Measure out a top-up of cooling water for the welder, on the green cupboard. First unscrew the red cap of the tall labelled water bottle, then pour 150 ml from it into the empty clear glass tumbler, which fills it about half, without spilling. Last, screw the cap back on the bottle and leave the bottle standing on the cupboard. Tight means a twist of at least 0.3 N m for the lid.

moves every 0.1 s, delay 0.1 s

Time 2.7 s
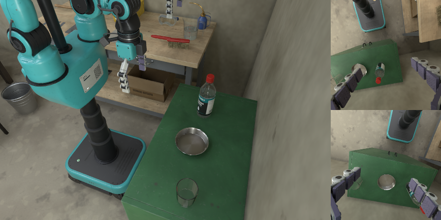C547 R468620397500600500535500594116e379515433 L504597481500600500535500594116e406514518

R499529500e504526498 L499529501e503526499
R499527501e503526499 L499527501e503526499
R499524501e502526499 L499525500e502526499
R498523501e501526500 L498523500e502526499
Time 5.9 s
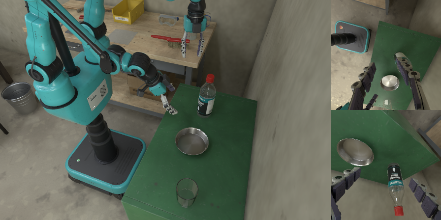C547 R505665418553584515492487599116e395550430 L524632461499600500600501506056e429552506

R532512520502487481500 L524504475499536499500
R530512519502487481500 L524504476499536500500
R528511517502487480500 L522505477500537500500
R525510516501488480500 L521506477500537499500
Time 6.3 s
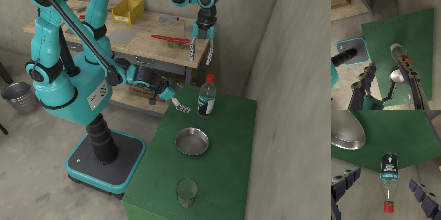C547 R517670426567569526474489596116e408556427 L534634452500600500593500462056e439558500

R522509514501488480500 L519506479500537499500
R518507512502488481500 L517506481499535499500
R514505509502489484500 L513505486499530500500
R509503506501491488500 L509504490499523500500
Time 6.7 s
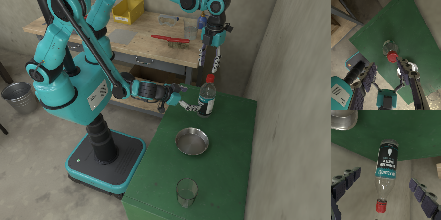C547 R526674431577551538458496591116e421565423 L541636444500600500566501425056e447564495

R504501504501495493500 L504502495500514499500
L501500498
R499498501
hold
